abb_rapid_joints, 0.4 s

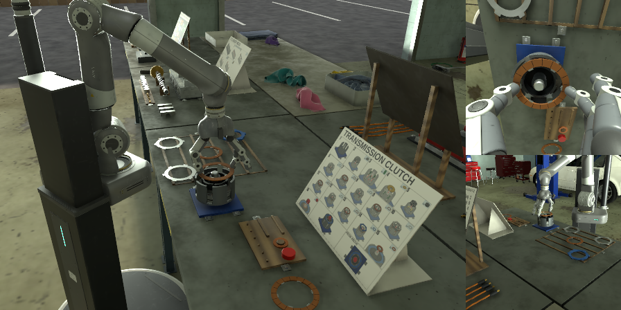R joints 26 -5 -33 127 -20 66 -42, 240 -320 987, 2 -1 -100, 83 -56 2, 89, tips 0 -59 176, 30 97 176, 0 53 178, -30 95 176. Torso joints 672. Base. Camera -612 -1086 1601, 69 57 -45, 64 -77 0
MoveAbsJ [26.5,-4.9,-33.2,127.3,-20.5,65.6,-42.2], vmax, fine, tool0;
g_MoveTo 89.2;
Set_thumb [0.0,-59.3,175.8];
Set_index [30.3,96.6,175.9];
Set_middle [0.0,53.2,178.0];
Set_ring [-30.3,95.0,176.4];
Set_torso [671.5];
Set_base [0.0,0.0,0.0];

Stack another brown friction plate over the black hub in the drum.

MoveAbsJ [26.6,-4.0,-33.4,128.6,-19.7,63.5,-41.6], vmax, fine, tool0;
g_MoveTo 74.2;
Set_thumb [0.0,-50.7,175.5];
Set_index [30.3,96.5,176.0];
Set_middle [0.0,40.8,176.8];
Set_ring [-30.3,94.9,176.5];
Set_base [0.1,0.0,0.0];
